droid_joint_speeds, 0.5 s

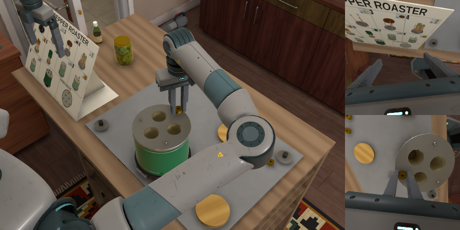R joints 110 34 -91 99 -72 97 -167, 591 -159 228, 0 0 -100, -79 61 0, 24. L joints -28 136 37 101 128 -83 34, 542 359 298, 0 0 -100, 0 -100 0, 128. Torso joints 654. Base. Camera -57 -558 1056, 56 36 -75, 54 -84 -1

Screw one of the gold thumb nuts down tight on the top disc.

[0.02, 0.00, -0.07, 0.01, 0.01, -0.05, 0.70, 0.90, 0.00, 0.00, 0.00, 0.00, 0.00, 0.00, 0.00, 0.00, -0.001, 0.000, 0.000, 0.000]
